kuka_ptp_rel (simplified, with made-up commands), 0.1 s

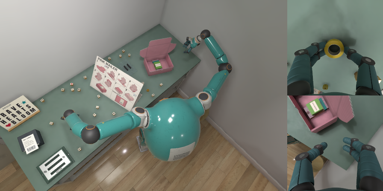R joints 94 80 -49 81 102 -88 49, 595 -340 1016, 23 27 -94, 91 -41 11, 40, tips 0 -29 145, 12 28 147, -12 28 146. L joints 81 134 -106 102 -65 47 -50, 207 666 829, 2 5 -100, 91 -41 0, 42, tips 0 29 145, 12 -29 147, -12 -29 146. Torso joints 411. Base. Camera -193 411 2133, 36 -22 -91, -27 -95 12

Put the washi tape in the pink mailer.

R: GRIP(40.6)
L: PTP_REL {A1 0.68, A2 0.98, A3 1.39, A4 -0.39, A5 1.31, A6 2.58, A7 -3.46}
L: GRIP(27.1)
